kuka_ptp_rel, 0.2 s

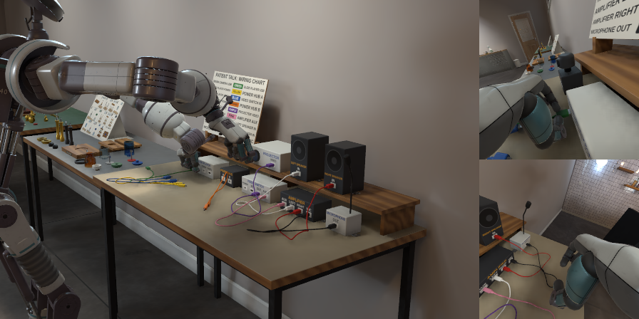R joints 128 77 -126 122 -129 94 -36, 578 -513 1037, 25 0 -97, -1 -100 0, 20, tips 24 30 133, 25 86 135, 9 54 93. L joints 95 17 -115 77 -127 99 -10, 778 149 821, 34 17 -93, 8 -99 -15, 3, tips 24 -40 133, 27 -72 136, 9 -56 78. Torso joints 524. Base. Camera -582 -2102 1571, 57 78 -26, 81 -59 0

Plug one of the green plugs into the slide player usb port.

R: GRIP(20.1)
L: PTP_REL {A1 0.07, A2 1.78, A3 1.38, A4 1.44, A5 0.60, A6 -2.29, A7 0.17}
L: GRIP(0.0)
